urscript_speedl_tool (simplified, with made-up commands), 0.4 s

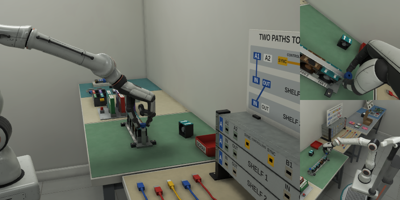R -48 427 1255, 4 100 1, 97 -4 24, 8, tips 20 45 177, 23 86 178, 10 63 98, -14 59 88, -31 57 80. Base. Camera 530, -1 25 97, 100 4 0

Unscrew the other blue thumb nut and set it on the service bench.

speedl(in_tool([0.000, 0.000, 0.000, 0.00, 0.00, 0.00]), a=5)
rq_move(255)
set_thumb([-0.013, 0.009, 0.000])
set_index([0.016, -0.008, -0.003])
set_middle([0.000, 0.000, 0.000])
set_ring([0.000, 0.000, 0.000])
set_little([0.000, 0.000, 0.000])
set_base([0.000, 0.000, 0.000])
